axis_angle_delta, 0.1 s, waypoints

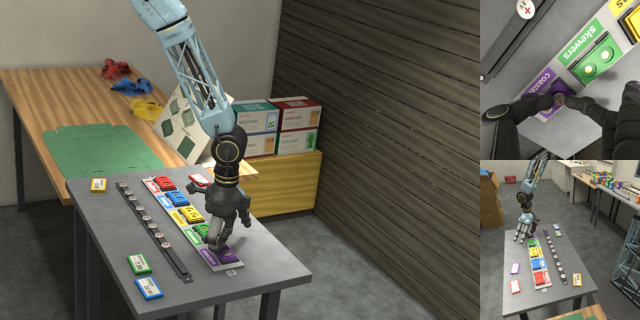R 617 -522 34, 3 2 -100, 89 45 4, 16, tips 0 -22 158, 30 116 165, 0 18 161, -30 116 165. Camera -317 -1491 846, 65 65 -39, 73 -68 10

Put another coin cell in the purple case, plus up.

position: 0.0 0.0 0.0; rotation: -0.14 -0.15 0.98 0.5; gripper: 0.2; thumb: 0.0 0.2 -0.1; index: 0.0 0.3 -0.3; middle: 0.0 -0.2 -0.2; ring: 0.0 0.3 -0.3
